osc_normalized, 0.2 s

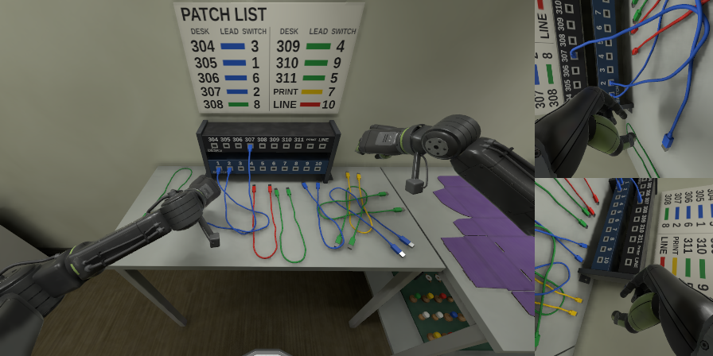R 592 -303 1011, 62 -33 -71, 47 88 0, 15, tips 15 25 125, 15 67 126, 6 43 74, -10 40 66, -22 39 60. L 532 209 884, 46 55 -70, -79 61 -3, 15, tips 15 -26 124, 15 -68 125, 7 -43 74, -10 -40 66, -21 -39 60. Base. Head 0 42. Camera 106 -1 1349, 75 0 -67, 0 -100 0

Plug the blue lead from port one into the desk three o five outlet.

[0.000, 0.000, 0.000, 0.000, 0.000, 0.000, 0.69, 0.000, 0.000, 0.000, 0.000, 0.000, 0.000, 0.000, 0.000, 0.000, 0.000, 0.000, 0.000, 0.000, 0.000, 0.000, -0.087, 0.038, -0.062, -0.017, 0.014, 0.226, 0.69, 0.000, 0.000, 0.000, 0.000, 0.000, 0.000, 0.000, 0.000, 0.000, 0.000, 0.000, 0.000, 0.000, 0.000, 0.000, 0.000, 0.000, 0.000, 0.000, 0.000]
